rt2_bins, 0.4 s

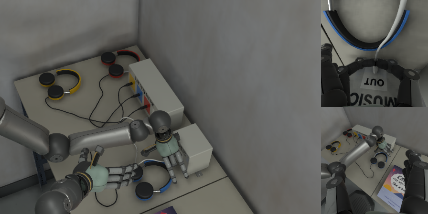R 468 17 1258, 44 72 -54, 84 -54 -2, 126, tips 0 -75 145, 23 74 147, 0 74 147, -23 74 147. L 703 256 896, 23 -3 -97, -27 96 -9, 2, tips 0 13 129, 23 -91 138, 0 -7 130, -23 -91 138. Base. Camera 458 -733 2374, 12 64 -76, 99 -11 6

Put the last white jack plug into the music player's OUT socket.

0 128 128 128 128 128 128 0 128 128 128 128 128 128 128 128 128 128 128 128 128 128 128 128 128 128 215 128 129 127 128 124 124 128 127 128 128 124 124 128 128 128
